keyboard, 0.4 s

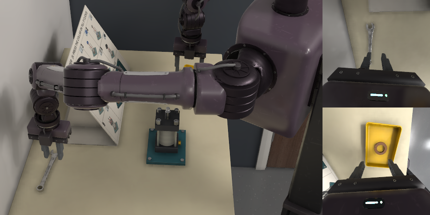R 115 1061 1448, 0 100 0, 99 0 -12, 70. L -295 1066 1036, 0 100 1, 99 1 -15, 30. Base. Camera 1995, 1 65 76, 100 -2 0

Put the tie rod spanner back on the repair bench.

L> d14 r21 s2
